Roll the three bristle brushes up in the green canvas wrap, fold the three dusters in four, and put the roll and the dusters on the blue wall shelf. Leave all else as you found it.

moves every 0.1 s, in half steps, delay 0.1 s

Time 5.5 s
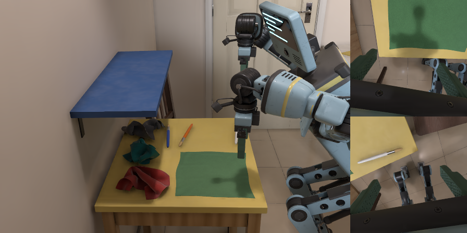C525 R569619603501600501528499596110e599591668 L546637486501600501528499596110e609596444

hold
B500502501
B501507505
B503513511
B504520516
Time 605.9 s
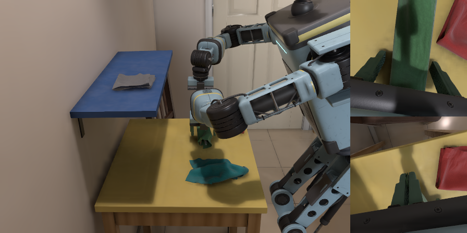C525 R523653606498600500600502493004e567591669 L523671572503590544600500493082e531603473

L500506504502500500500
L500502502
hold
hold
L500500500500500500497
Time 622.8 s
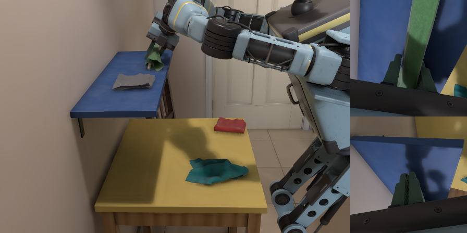C525 R475585608449580467585551492003e561571667 L473588571450586512586551496027e528551493

R502504500502512496500 L496500500
R502506500502512496500 L498502500500500496506
R502508502506510498500 L496500500
R504512502508508498500 L498500500498500498504
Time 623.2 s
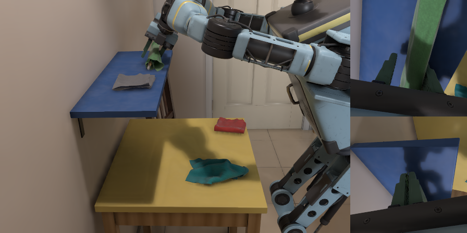C525 R476586608449582473586549487003e560570666 L472587571451586512586550496043e529551493

R502510500510506500500
R502508500512504500500 L502498500500500500500
R502504502 L504490500
R502502500 L510482498500500500503
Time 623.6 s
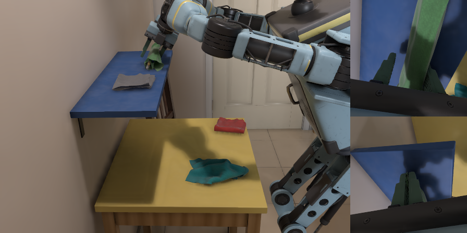C525 R476588608449584481586550487003e559569665 L472586571451586512586550495046e529550494

R500502500 L514476497
L518474497
L518474495
L516476493
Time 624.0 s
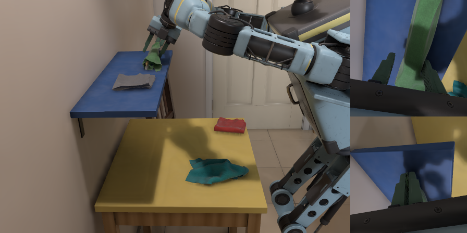C525 R476588608449584481586550487003e559570665 L475582570450586512586550495049e529548493

L514478493
L514478493e506482490
L514476491e506480490
L512476490
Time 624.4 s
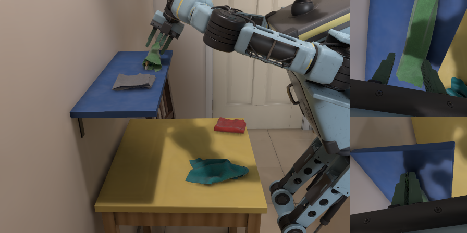C525 R476588608449584481586550487003e559570665 L478576568450586512586550495049e530544490

L510480490
L510484492
L508488494
L504492496
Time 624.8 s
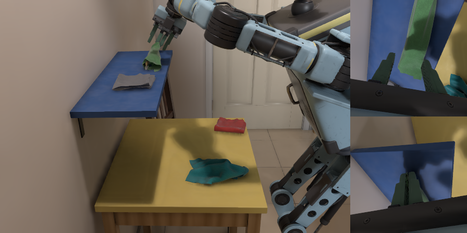C525 R476588608449584481586550487003e559569665 L480572566450586512586550495049e531542489

hold
hold
hold
R494494502500500500524 L500500496
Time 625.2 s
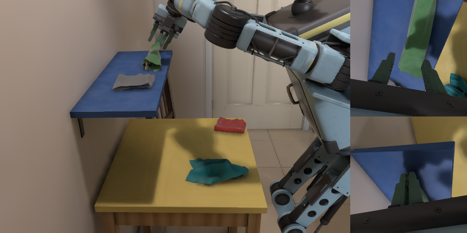C525 R476588608449584481586550487003e559569665 L480572566451586512586550495049e531542488

R492486506500500500531 L502500490
R501478518 L507500480502498498500
R515470529500500500512 L515500469504496496497
R525456531 L522498455506490492500
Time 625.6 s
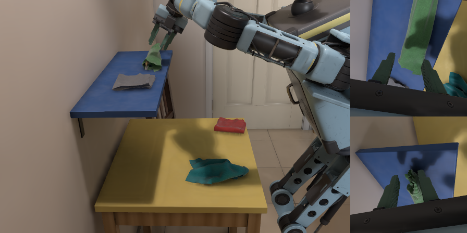C525 R476585611449584481586550487039e560568665 L481572563451586512587549496049e531542486

R531446523 L528494445507484486500
R534458511504494496500 L530494439507482484500e504496446
R538478502508490494503 L532500439507480484497e506496446
R544494492514482491500 L532506441507476486500
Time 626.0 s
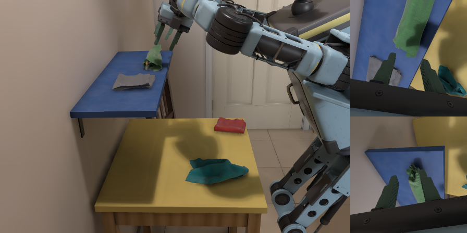C525 R484575615451585481587548492042e564564669 L488571549459591511591540511043e531541472

R551506486518476489500 L534510443507474486500
R555510480520472489500 L536512445505474486500
R557514476520472489500e502488500 L538516444505474486500
R557516474522472487500e498486496 L538520446505476486500
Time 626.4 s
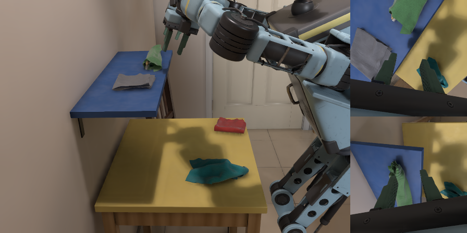C525 R494577612460590484590542512042e564563669 L495573539466594509591531528043e532543464

R557516472522474487503 L536522447505476486497
R553518472520474487500 L532524449505474486500e512512451
R547520476518474489500 L528526451505474486500e514512451
R541524480516474489500 L526528453506474488500e514512455
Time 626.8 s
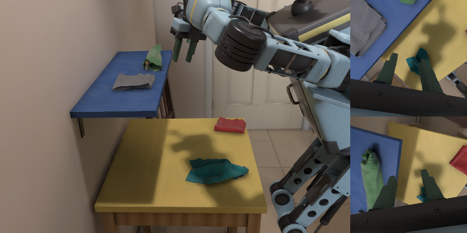C525 R506580606470595491588531536045e563560668 L502578527474596507586520546040e534546453

R537528480514474489500 L524530455504476490500
R535534481510476490500 L522536457502476490500
R533544481508476492503 L520544457500476490497
R529552483508476492500 L520546459500476492500
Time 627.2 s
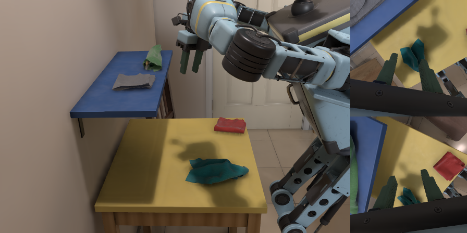C525 R515588601479598495580520556048e562562667 L508586517481598505576512563039e538550442

R527558483510478492500 L520550459500476492500
R525562483510478492500 L518556461502476492500
R523564483508476492500 L514558461502478492500
R520562487508480492500 L513554467500480492500
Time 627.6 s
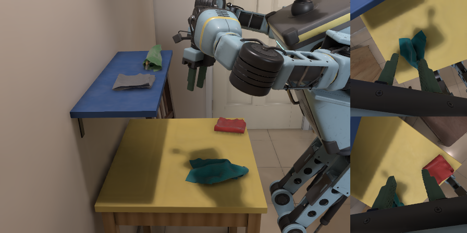C525 R520601598486599498570511570048e560568666 L512598508486599502565508576037e541557434

R516554489506484494503 L511548476500482494500e511518480
R510540494504488496500 L507536482500488496500e509512484
R506528496502492498500e498506498 L504524488500492496500e506508490
R504516498502496498500 L502512494
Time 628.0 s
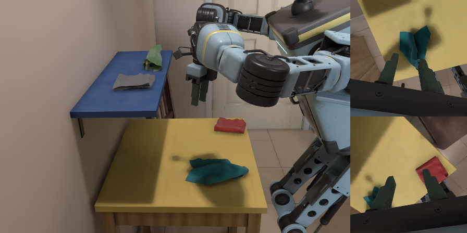C525 R523611596490599500564506577051e559571665 L513606504490599501557505582037e542560430

hold
R500500500
hold
R500502498 L500500500
R502514496500496502500
R506532492502492502500
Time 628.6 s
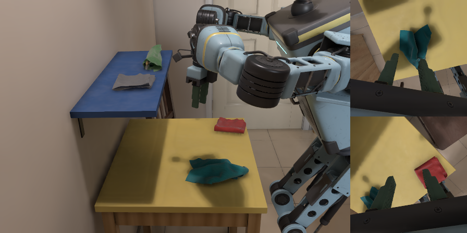C525 R523612596490599501563506577051e559572665 L513606504490599501557505582037e543560430

R510552488504490502500
R515566483504488502503
R521576479504486504500
R527582477504484504500
